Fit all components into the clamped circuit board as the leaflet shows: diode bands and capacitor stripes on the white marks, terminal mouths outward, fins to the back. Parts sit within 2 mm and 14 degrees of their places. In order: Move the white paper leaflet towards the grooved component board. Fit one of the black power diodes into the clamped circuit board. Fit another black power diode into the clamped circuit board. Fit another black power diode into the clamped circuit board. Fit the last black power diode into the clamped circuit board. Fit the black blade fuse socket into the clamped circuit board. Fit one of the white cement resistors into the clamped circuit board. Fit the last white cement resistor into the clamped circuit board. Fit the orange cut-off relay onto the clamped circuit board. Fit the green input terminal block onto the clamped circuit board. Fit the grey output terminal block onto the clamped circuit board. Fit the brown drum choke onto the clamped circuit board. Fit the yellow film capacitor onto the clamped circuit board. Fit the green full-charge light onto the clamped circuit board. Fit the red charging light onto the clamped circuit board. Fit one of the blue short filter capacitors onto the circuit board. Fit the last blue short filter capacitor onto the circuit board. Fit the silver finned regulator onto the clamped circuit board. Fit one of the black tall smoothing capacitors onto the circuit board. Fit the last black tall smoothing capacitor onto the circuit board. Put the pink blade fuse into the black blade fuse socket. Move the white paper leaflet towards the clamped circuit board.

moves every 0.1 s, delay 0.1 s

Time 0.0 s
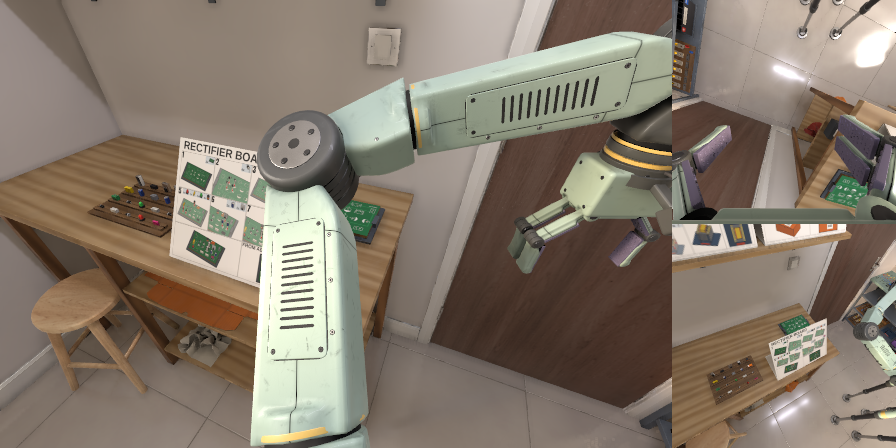C538 R580567320499600500400499501120e495534326

hold
R500491500
R500476500
R500465500
R500463499
R500473500
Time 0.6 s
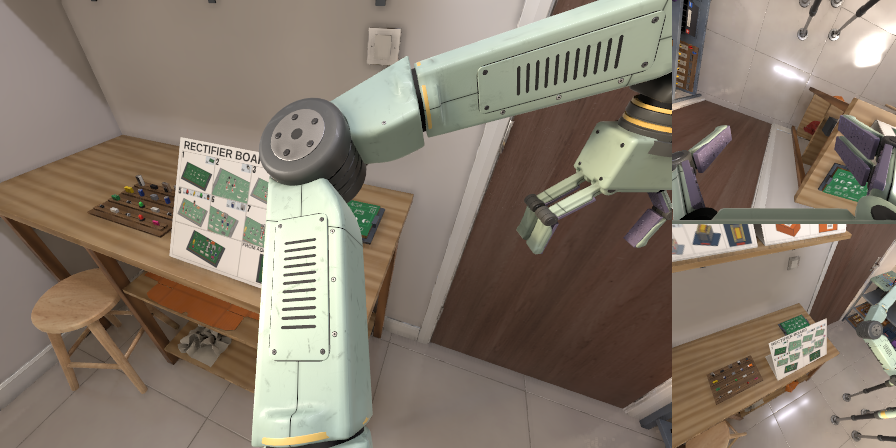C538 R580556320500600500400500501120e496531324

R500487500
R500498500
hold
hold
B502501500
B506505502
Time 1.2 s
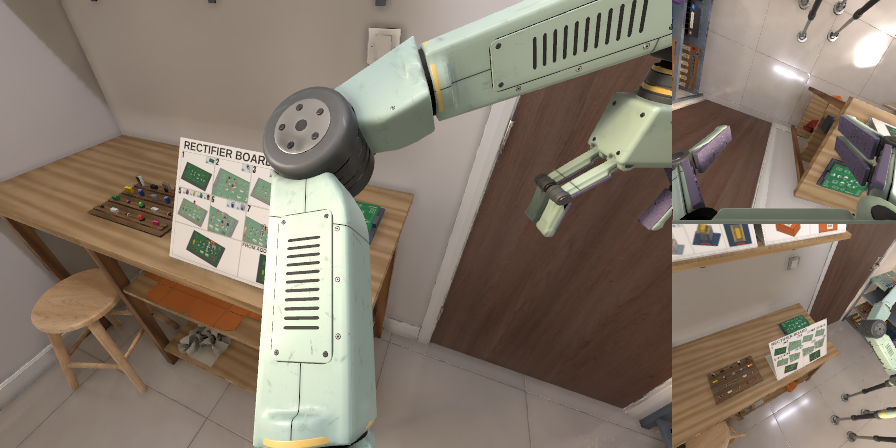C538 R580551320499600500400499501120e498528322

B511511503
R499500501500500499500 B517517505
B523522506
B529526508
B534530509
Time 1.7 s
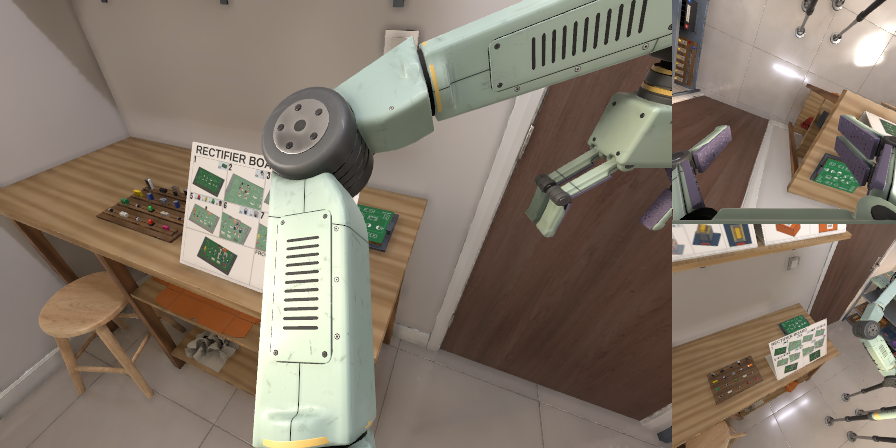C538 R580551320500600500400500501120e499528321

B537534511
B541538512
B543540512
B546543513
B547544513
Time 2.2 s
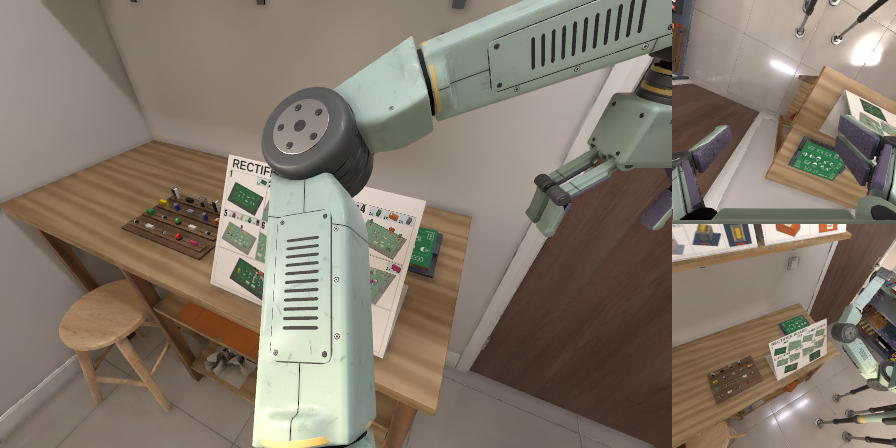C538 R580551320500600500400500501120e501528320

B547544513
B548545513
B548544514
B546542513
B542540512
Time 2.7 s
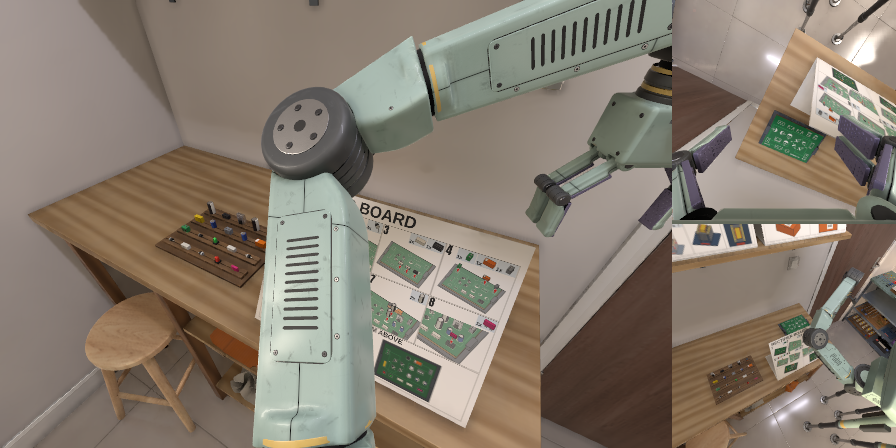C538 R580551320500600500400500501120e501528319

R501500499 B540537511
B537534511
B534531509
B528527508
B523522506
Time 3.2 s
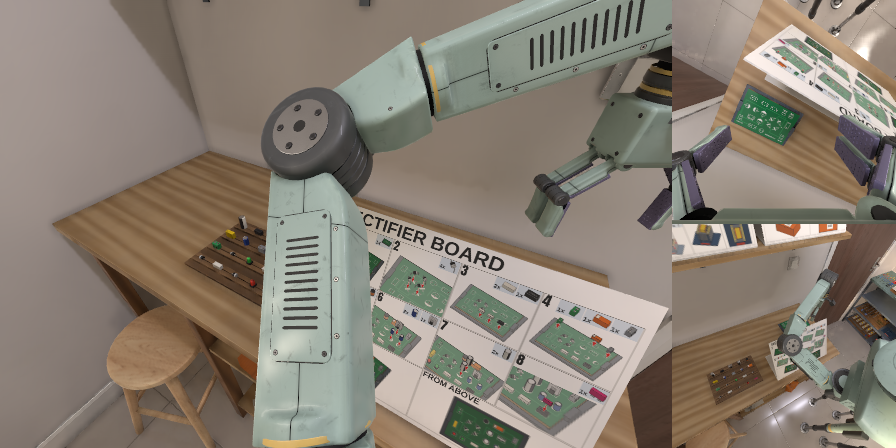C538 R580551320500600500400500501120e498528322

B517516505
B512511503
B507505502
hold
hold
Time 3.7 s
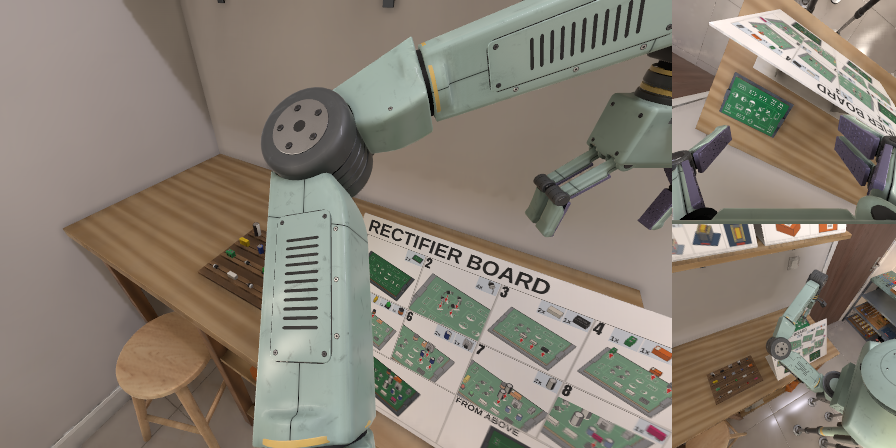C538 R580551320500600500400500501120e498528322

hold
hold
hold
hold
R500500500500500500460
R498500500498497499460
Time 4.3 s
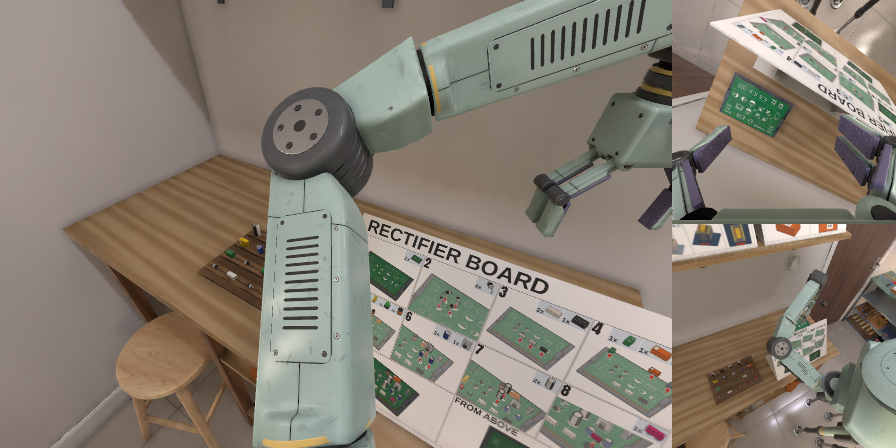C538 R580551320500600500400500501120e498528322

R497501500496494499460
R495501500494490498460
R493502501492487497460
R491502501490485497460
R491502500490485498460
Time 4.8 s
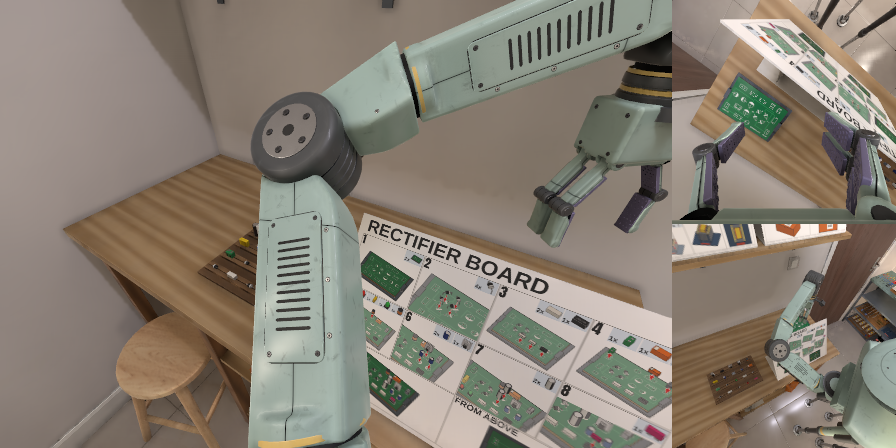C538 R578551320504600492401503487091e494529323

R492501500490485499468
R492502500489485499500
R492502501488485499500
R491502501489485500500
R492501500489485501500
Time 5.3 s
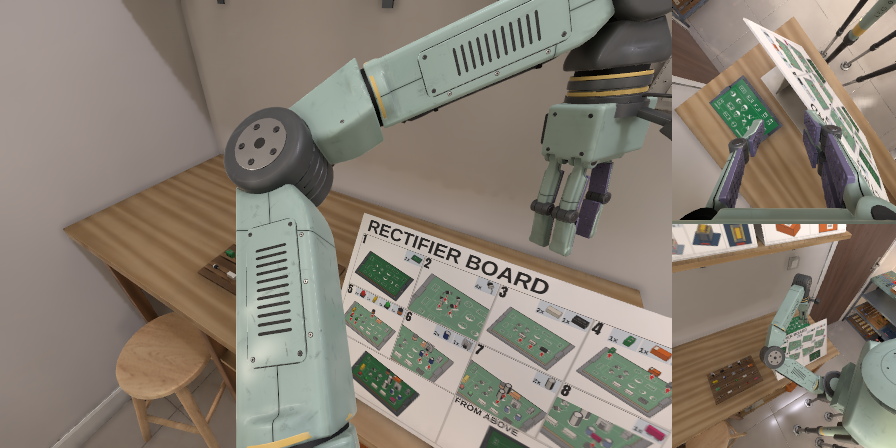C538 R574552320511596475408500460050e486533324

R491502500488485501500
R491502501488486501500
R491502501488486502500
R492501500488486503500
R492502500487486503500e487504498
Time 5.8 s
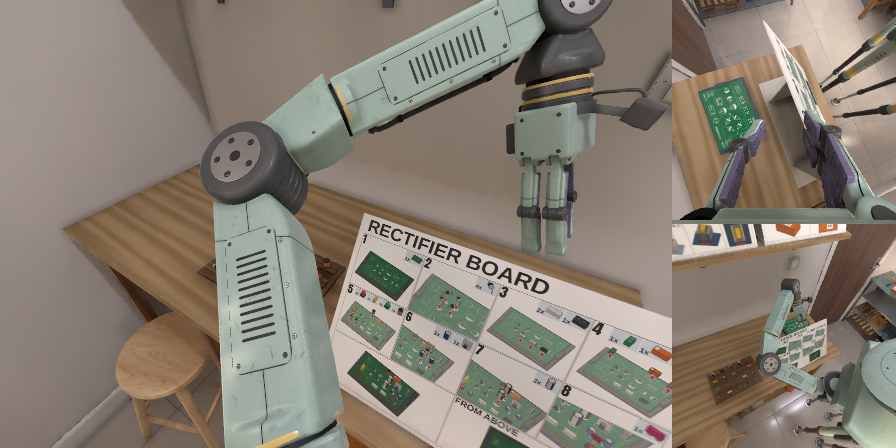C538 R569553320518590460422488438050e479537324

R491502501487487503500
R491502500487487504500
R492501500487487504500
R492501500487488505500
R492501501488490505500
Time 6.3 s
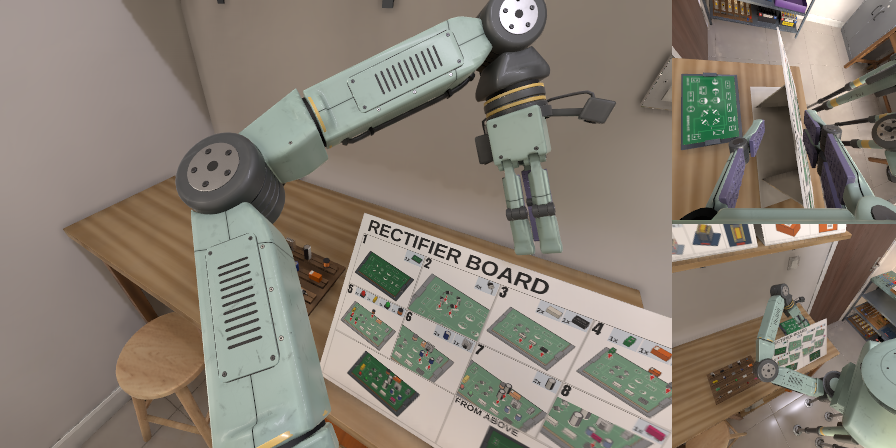C538 R565554320524580445441467426050e472540323

R493501501489491504500
R495501500492493503500
R497501500495496502500
hold
hold
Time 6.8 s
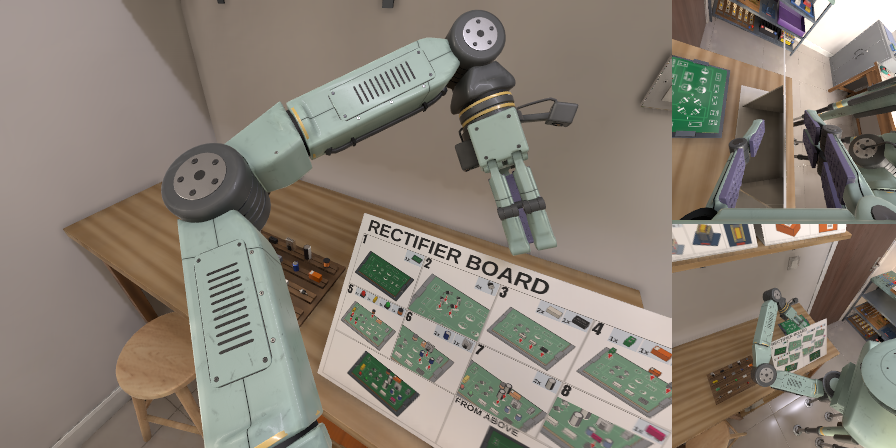C538 R562555320528571436455451426050e468542322

R500500500500500500500
hold
R499502499
R497509495
R495518491
R493522489e485508496
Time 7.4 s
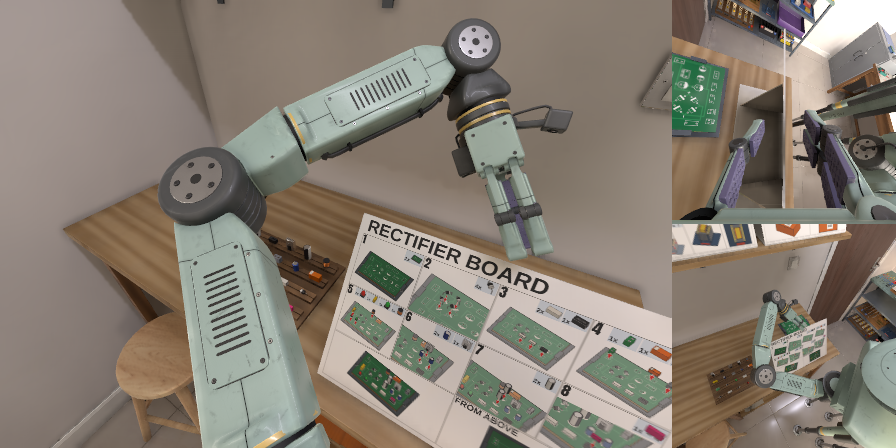C538 R561557319528571435455450426050e467543322

R493523489500500500490e485507495
R494518491
R496513494500500500476
R498507497
hold
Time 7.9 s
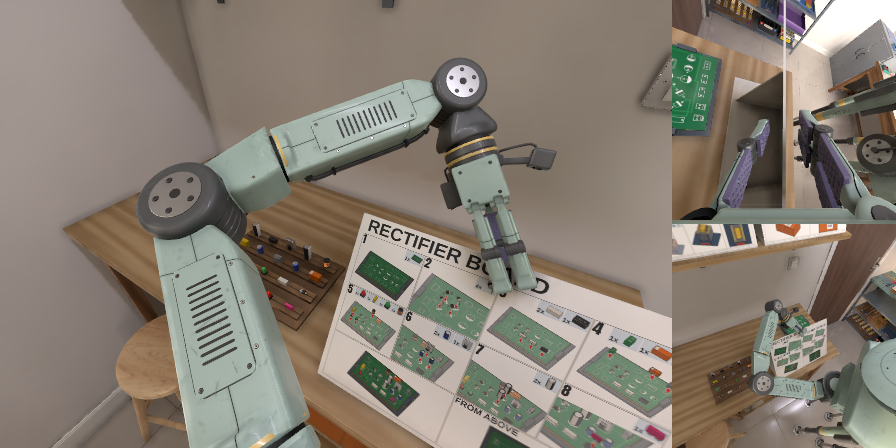C538 R558566314528571435455450426037e460547320

R499501499
R500501500500500500475
R500500500
hold
hold
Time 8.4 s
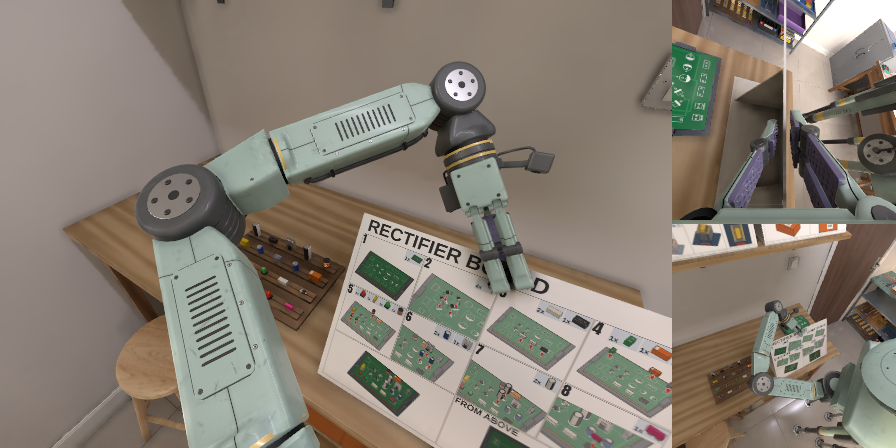C538 R558567314528571435455450426011e460548320

hold
hold
hold
hold
hold
